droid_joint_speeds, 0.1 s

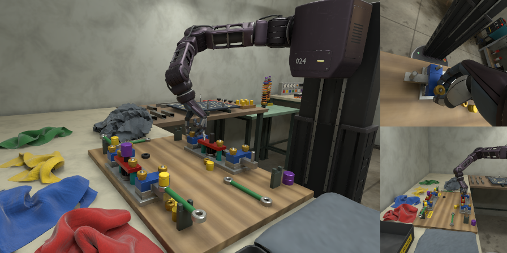R joints 88 55 -121 98 110 -67 -115, 387 -246 92, 18 -10 -98, -83 52 -21, 18, tips 12 22 105, 20 52 106, 5 52 106, -8 34 55, -18 33 50. Torso joints 734. Base. Camera 873 404 319, -57 -78 -25, -81 58 3

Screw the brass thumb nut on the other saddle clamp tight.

[-0.06, 0.37, 0.03, 0.23, -0.07, 0.83, 1.76, 0.99, 0.004, 0.055, -0.015, -0.004, -0.024, -0.007, 0.001, -0.018, -0.020, 0.000, -0.001, -0.013, -0.002, 0.001, -0.014, 0.007, 0.000, 0.000, 0.00]
